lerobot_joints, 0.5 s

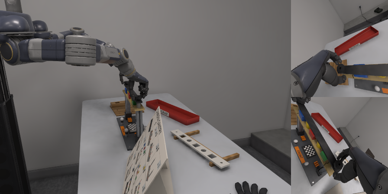R joints 38 90 -100 94 68 -49 36, 548 -88 1019, -1 -2 -100, 87 49 -1, 44, tips 15 17 124, 24 76 126, 6 77 125, -10 40 63, -22 40 57. L joints 49 96 -105 99 54 -70 89, 548 262 1021, 0 1 -100, -88 -48 -1, 44, tips 15 -17 124, 23 -76 125, 6 -76 126, -10 -40 64, -22 -39 57. Torso joints 656. Base. Camera 334 -1144 1340, 22 93 -29, 97 -24 -2
{"right_j1.pos": 38.0, "right_j2.pos": 90.1, "right_j3.pos": -99.9, "right_j4.pos": 93.7, "right_j5.pos": 68.4, "right_j6.pos": -48.9, "right_j7.pos": 35.7, "right_grip.pos": 46, "right_thumb_x.pos": 14.9, "right_thumb_y.pos": 17.3, "right_thumb_z.pos": 124.3, "right_index_x.pos": 23.9, "right_index_y.pos": 76.2, "right_index_z.pos": 125.7, "right_middle_x.pos": 5.9, "right_middle_y.pos": 76.7, "right_middle_z.pos": 125.0, "right_ring_x.pos": -9.9, "right_ring_y.pos": 39.9, "right_ring_z.pos": 62.9, "right_little_x.pos": -21.6, "right_little_y.pos": 39.9, "right_little_z.pos": 57.4, "left_j1.pos": 49.2, "left_j2.pos": 95.8, "left_j3.pos": -105.0, "left_j4.pos": 98.9, "left_j5.pos": 54.3, "left_j6.pos": -69.9, "left_j7.pos": 89.3, "left_grip.pos": 46, "left_thumb_x.pos": 15.2, "left_thumb_y.pos": -16.8, "left_thumb_z.pos": 124.1, "left_index_x.pos": 23.5, "left_index_y.pos": -76.2, "left_index_z.pos": 125.4, "left_middle_x.pos": 6.2, "left_middle_y.pos": -76.2, "left_middle_z.pos": 125.6, "left_ring_x.pos": -9.7, "left_ring_y.pos": -40.3, "left_ring_z.pos": 64.3, "left_little_x.pos": -21.5, "left_little_y.pos": -39.3, "left_little_z.pos": 57.3, "t1.pos": 655.6, "forward.pos": 0.0, "left.pos": 0.0, "turn_left.pos": 0.0}

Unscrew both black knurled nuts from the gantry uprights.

{"right_j1.pos": 25.8, "right_j2.pos": 89.3, "right_j3.pos": -99.3, "right_j4.pos": 93.8, "right_j5.pos": 51.4, "right_j6.pos": -78.0, "right_j7.pos": 89.0, "right_grip.pos": 46, "right_thumb_x.pos": 14.7, "right_thumb_y.pos": 17.5, "right_thumb_z.pos": 124.3, "right_index_x.pos": 23.9, "right_index_y.pos": 76.4, "right_index_z.pos": 125.8, "right_middle_x.pos": 5.9, "right_middle_y.pos": 76.5, "right_middle_z.pos": 125.0, "right_ring_x.pos": -9.8, "right_ring_y.pos": 39.9, "right_ring_z.pos": 66.1, "right_little_x.pos": -21.4, "right_little_y.pos": 39.4, "right_little_z.pos": 59.2, "left_j1.pos": 60.8, "left_j2.pos": 96.3, "left_j3.pos": -105.8, "left_j4.pos": 96.2, "left_j5.pos": 75.7, "left_j6.pos": -39.8, "left_j7.pos": 30.5, "left_grip.pos": 46, "left_thumb_x.pos": 15.3, "left_thumb_y.pos": -16.9, "left_thumb_z.pos": 124.1, "left_index_x.pos": 23.4, "left_index_y.pos": -76.0, "left_index_z.pos": 125.4, "left_middle_x.pos": 6.2, "left_middle_y.pos": -76.3, "left_middle_z.pos": 125.5, "left_ring_x.pos": -9.7, "left_ring_y.pos": -40.3, "left_ring_z.pos": 66.3, "left_little_x.pos": -21.6, "left_little_y.pos": -39.3, "left_little_z.pos": 59.0, "t1.pos": 657.1, "forward.pos": 0.2, "left.pos": 0.0, "turn_left.pos": 0.0}
